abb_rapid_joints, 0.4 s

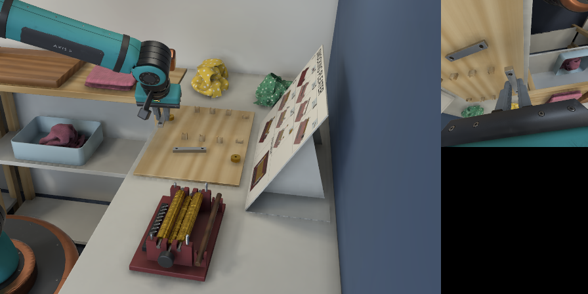R joints -30 -8 119 32 66 -89, 457 349 85, -15 48 -87, -96 -28 1, 13. Camera 984 -684 688, -28 81 -52, 94 34 2
MoveAbsJ [-29.5,-8.0,119.1,32.3,65.5,-89.3], vmax, fine, tool0;
g_MoveTo 13.0;

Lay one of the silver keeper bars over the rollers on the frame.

MoveAbsJ [-22.3,-10.4,116.8,25.0,67.6,-74.7], vmax, fine, tool0;
g_MoveTo 0.4;
